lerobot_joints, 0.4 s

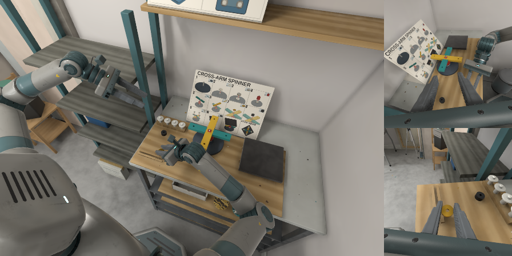R joints 50 22 -61 121 -120 66 2, 491 130 71, 11 76 -64, 99 -15 0, 28. L joints 85 70 -58 125 -71 61 -5, 534 216 328, 37 -70 -61, -88 -47 0, 50. Torso joints 695. Camera 119 -234 851, 56 29 -77, 48 -88 2
{"right_j1.pos": 50.4, "right_j2.pos": 21.6, "right_j3.pos": -61.4, "right_j4.pos": 121.4, "right_j5.pos": -120.0, "right_j6.pos": 66.4, "right_j7.pos": 2.0, "right_grip.pos": 22, "left_j1.pos": 84.7, "left_j2.pos": 70.5, "left_j3.pos": -58.2, "left_j4.pos": 125.1, "left_j5.pos": -71.2, "left_j6.pos": 60.7, "left_j7.pos": -5.3, "left_grip.pos": 39, "t1.pos": 694.8}

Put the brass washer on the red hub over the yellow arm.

{"right_j1.pos": 55.3, "right_j2.pos": 28.2, "right_j3.pos": -55.1, "right_j4.pos": 116.0, "right_j5.pos": -110.2, "right_j6.pos": 66.3, "right_j7.pos": -3.0, "right_grip.pos": 14, "left_j1.pos": 84.6, "left_j2.pos": 70.6, "left_j3.pos": -58.2, "left_j4.pos": 125.1, "left_j5.pos": -71.1, "left_j6.pos": 60.7, "left_j7.pos": -5.3, "left_grip.pos": 39, "t1.pos": 694.8}
